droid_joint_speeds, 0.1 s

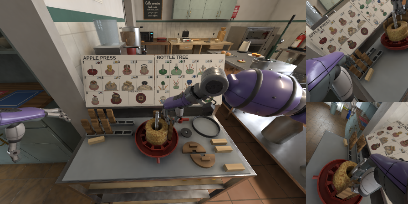R joints 91 67 -71 125 86 -61 2, 410 -155 185, -2 -1 -100, 58 82 -2, 5, tips 15 35 125, 25 53 126, 6 56 125, -10 43 56. L joints 77 89 -50 130 88 -62 13, 393 274 230, 0 0 -100, -87 49 0, 96, tips 15 24 116, 21 -118 116, 4 -118 118, -13 -119 114. Torso joints 492. Base. Head -12 38. Camera 137 -18 518, 77 -16 -61, -21 -98 0

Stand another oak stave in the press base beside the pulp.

[0.11, 0.03, -0.18, 0.01, -0.04, 0.10, 0.06, 1.00, 0.000, 0.000, 0.000, 0.000, 0.000, 0.000, 0.000, 0.000, 0.000, 0.000, 0.000, 0.000, 0.02, 0.00, 0.02, 0.00, 0.02, -0.01, -0.01, 0.00, 0.000, 0.000, 0.000, 0.000, 0.000, 0.000, 0.000, 0.000, 0.000, 0.000, 0.000, 0.000, -0.005, 0.000, 0.000, 0.00, 0.00, 0.00]
